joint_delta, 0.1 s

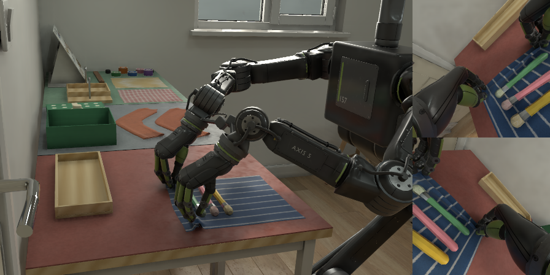R joints 82 10 -88 70 52 -67 57, 616 19 16, -2 -1 -100, 99 17 -2, 0, tips 15 43 126, 22 54 127, 3 52 126, -12 47 122, -27 49 109. L joints 54 32 -39 85 42 -79 20, 614 214 33, -1 0 -100, -98 18 1, 3, tips 15 -40 124, 21 -59 127, 4 -56 124, -13 -59 123, -29 -58 110. Torso joints 305. Base. Camera 874 1030 476, -31 -90 -31, -95 31 4

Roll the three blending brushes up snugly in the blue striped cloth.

R496499497495500501499500t502520493i499489496m501494497r500500500l500500500 L497505503507505499499524t499514501i500491499m500488501r500491499l501488500 B500500500
